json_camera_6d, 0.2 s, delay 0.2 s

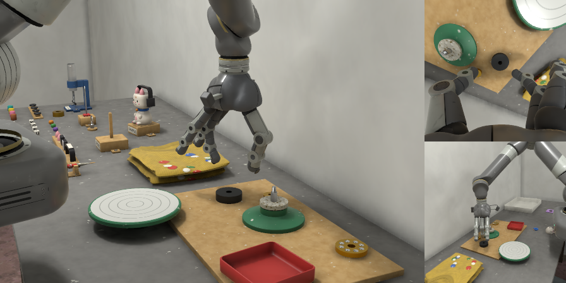R 44 32 1123, 1 96 28, -79 -17 59, 73, tips 0 -49 176, 30 114 165, 0 47 178, -30 117 164. Camera 453, -1 -96 -28
{"arm": {"position": [0.044, 0.032, 1.123], "rotation": [-0.611, 0.230, -0.757, -0.792, -0.167, 0.588], "gripper": 0.073, "thumb": [0.000, -0.049, 0.176], "index": [0.030, 0.114, 0.165], "middle": [0.000, 0.047, 0.178], "ring": [-0.030, 0.117, 0.164]}}

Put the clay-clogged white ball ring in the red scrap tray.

{"arm": {"position": [0.091, 0.041, 1.061], "rotation": [-0.868, 0.148, -0.474, -0.497, -0.246, 0.832], "gripper": 0.074, "thumb": [0.000, -0.050, 0.176], "index": [0.030, 0.126, 0.156], "middle": [0.000, 0.048, 0.178], "ring": [-0.030, 0.124, 0.158]}}
